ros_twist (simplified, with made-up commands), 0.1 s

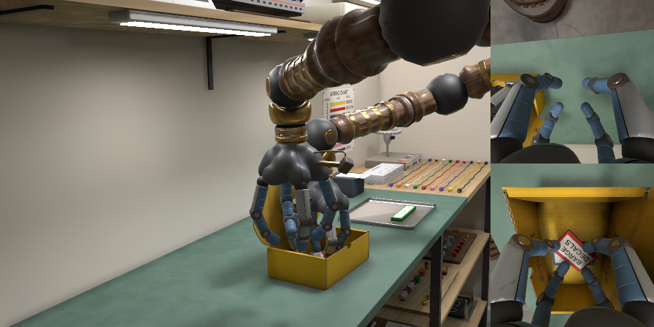R 700 75 42, 0 0 -100, 65 -76 0, 66, tips 0 -44 177, 40 0 177, 0 41 176, -20 -1 176. L 639 330 167, 0 -5 -100, -64 77 -4, 60, tips 0 40 179, 40 0 179, 0 -40 179, -40 0 179. Base. Camera 202 1202 472, 52 -84 -17, -85 -53 -3

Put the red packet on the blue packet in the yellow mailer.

right_twist: {linear: {x: 0.000, y: 0.000, z: 0.000}, angular: {x: 0.00, y: 0.00, z: 0.00}}
right_gripper: {position: 0.075}
right_thumb: {thumb_x: 0.000, thumb_y: -0.085, thumb_z: 0.015}
right_index: {index_x: 0.094, index_y: 0.004, index_z: 0.023}
right_middle: {middle_x: -0.004, middle_y: 0.075, middle_z: 0.015}
right_ring: {ring_x: -0.094, ring_y: -0.005, ring_z: 0.044}
left_twist: {linear: {x: 0.000, y: 0.000, z: 0.000}, angular: {x: 0.00, y: 0.00, z: 0.00}}
left_gripper: {position: 0.060}
left_thumb: {thumb_x: 0.000, thumb_y: 0.000, thumb_z: 0.000}
left_index: {index_x: 0.000, index_y: 0.000, index_z: 0.000}
left_middle: {middle_x: 0.000, middle_y: 0.000, middle_z: 0.000}
left_ring: {ring_x: 0.000, ring_y: 0.000, ring_z: 0.000}
cmd_vel: {linear: {x: 0.000, y: 0.000}, angular: {z: 0.00}}
